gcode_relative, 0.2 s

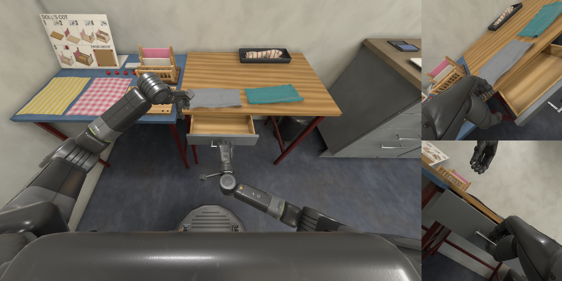R 458 -47 726, 72 3 -70, 70 1 72, 0, tips 16 39 123, 20 54 126, 4 53 124, -12 55 121, -27 55 109. L 540 119 897, -2 -7 -100, -98 20 0, 44, tips 15 -17 124, 21 -76 125, 4 -76 126, -13 -77 121, -28 -78 109. Base. Head 0 54. Camera 91 1 1358, 54 0 -84, 0 -100 0

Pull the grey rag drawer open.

T1 G91 G1 X-0.3 Y-0.4 Z-0.2
T1 M100 (index) 0.3 1.2 0.7
T1 M100 (little) 1.0 0.0 -0.3
